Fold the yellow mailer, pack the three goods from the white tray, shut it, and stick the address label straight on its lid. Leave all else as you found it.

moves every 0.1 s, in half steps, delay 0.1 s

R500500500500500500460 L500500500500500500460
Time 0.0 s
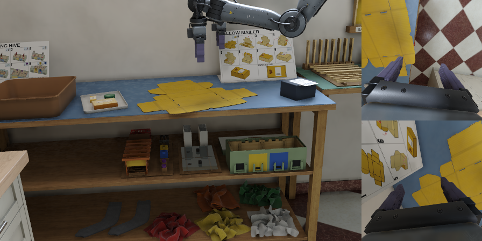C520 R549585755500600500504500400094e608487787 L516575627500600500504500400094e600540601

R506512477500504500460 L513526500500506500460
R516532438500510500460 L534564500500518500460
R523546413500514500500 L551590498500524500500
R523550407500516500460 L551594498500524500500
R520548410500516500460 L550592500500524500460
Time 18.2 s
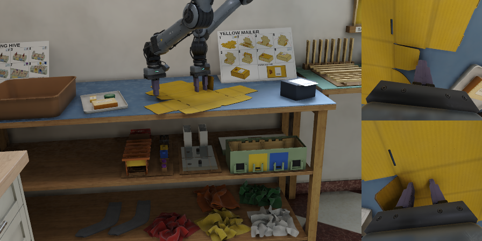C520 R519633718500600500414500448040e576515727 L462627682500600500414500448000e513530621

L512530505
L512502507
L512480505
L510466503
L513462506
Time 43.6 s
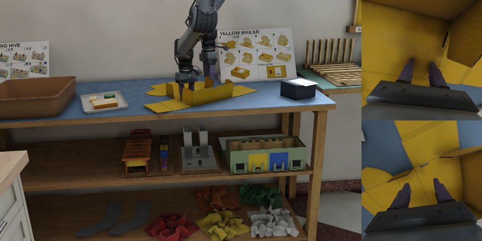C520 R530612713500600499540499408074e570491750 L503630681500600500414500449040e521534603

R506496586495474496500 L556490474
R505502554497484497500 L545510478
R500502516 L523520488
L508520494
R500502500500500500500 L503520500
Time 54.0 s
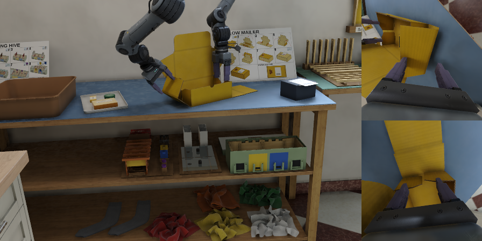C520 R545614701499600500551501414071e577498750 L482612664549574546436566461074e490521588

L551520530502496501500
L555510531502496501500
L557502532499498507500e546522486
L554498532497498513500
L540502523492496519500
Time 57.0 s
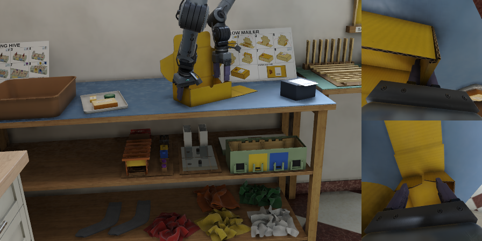C520 R545614701499600500551501414071e577498750 L494629672482594530414500448013e510528580

R515488504498510499500 L503534500
R524470512498522499460 L504538501
R527472517500530500460e528486529 L506528499
R530488523501534498460 L506524499
R535498521498534499500 L504520501
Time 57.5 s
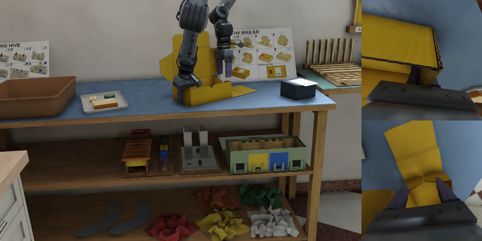C520 R549610703500600500535500406071e584496755 L494631672482594529414499448014e511529581

R535500521500534500500 L504514501
R533500523500536500460
R533502520500536500460
R533502523500536500467
R532502521500536500500e537498515
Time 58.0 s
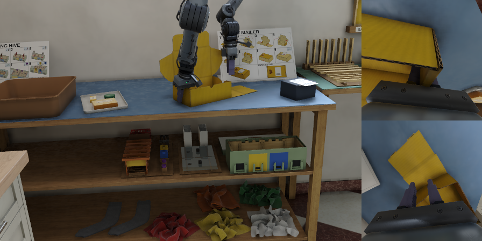C520 R558610709500600500501500400031e597497760 L494631672482594528414499448014e511529581

R533502520500534500500
R532504521500534500500
R533506523500536500500
R533508520500536500500
R533512520500534500500
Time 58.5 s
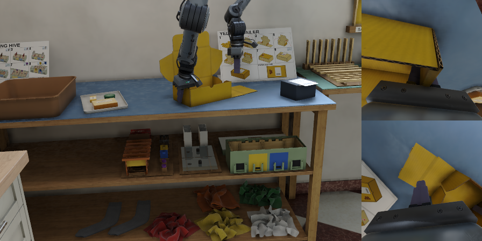C520 R567611715500600500467500406000e608497763 L494631672482594528414499448014e511529581

R532516521500534500500e534500503
R530520523500536500500e530500502
R532524521500536500500
R534526518500534500500
R532526521500534500500
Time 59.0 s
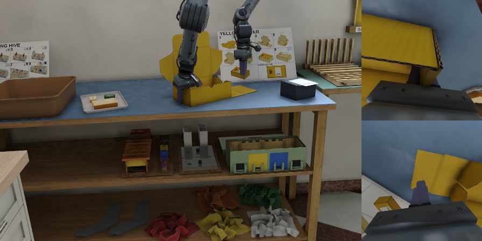C520 R576617720500600500437500422000e618498763 L494631672482594528414499448014e511529581

R532526521500536500500
R532530521500534500500
R527546517500528500500
R521558512500522500500e500524482
R513540506500512500500
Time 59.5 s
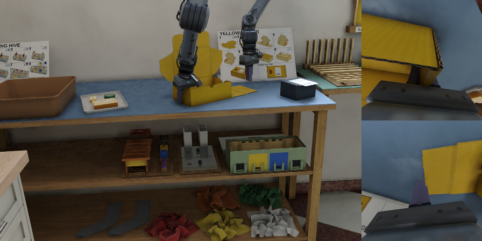C520 R583627725500600500416500445000e624503760 L494631672482594528414499448014e511529581

R505516504500504500500
L506512502503500500500
R502500501
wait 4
R504500501
hold
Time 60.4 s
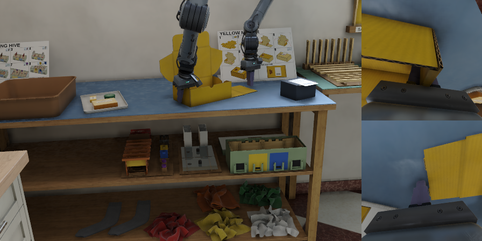C520 R584631726500600500414500448000e624504759 L494631672482594528414499448014e511529581

hold
hold
R498512496
R494524492
R491516492
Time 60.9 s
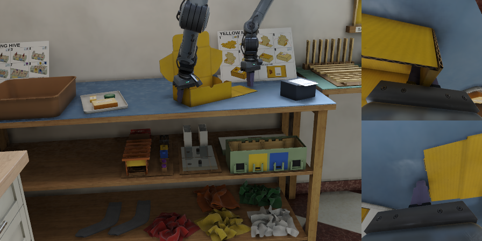C520 R583634725500600500414500448000e622506758 L494631672482594528414499448014e511529581

R493504496
R494504498
R494500495
R494488495
R495474496
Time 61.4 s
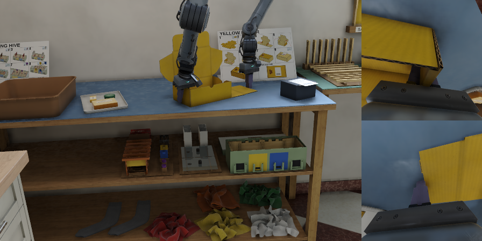C520 R582633724501600500414501448000e621506757 L494631672482594528414499448014e511529581

R491456495e506478518
R486442491e506474521
R477432486e503474521
R469428482e496478517
R458428475e485484511
